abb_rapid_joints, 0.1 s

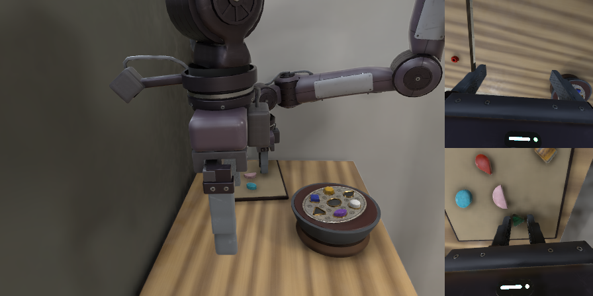R joints -1 3 16 84 -33 -83 11, 430 -310 30, 0 0 -100, 10 -100 0, 27. L joints 100 40 -114 99 -72 5 148, 486 193 259, 0 0 -100, 0 -100 0, 110. Torso joints 945. Base. Camera 458 473 461, 10 -90 -42, -99 -8 -7
T_ROB_R: MoveAbsJ [-0.8,3.4,16.3,84.3,-32.7,-83.4,10.6], vmax, fine, tool0;
T_ROB_R: g_MoveTo 27.0;
T_ROB_L: MoveAbsJ [100.4,40.2,-114.0,99.0,-71.7,5.1,148.0], vmax, fine, tool0;
T_ROB_L: g_MoveTo 110.0;
Set_torso [945.2];
Set_base [0.0,0.0,0.0];

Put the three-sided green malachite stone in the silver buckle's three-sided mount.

T_ROB_R: MoveAbsJ [-0.8,3.6,16.1,83.9,-32.5,-83.1,10.7], vmax, fine, tool0;
T_ROB_R: g_MoveTo 0.0;
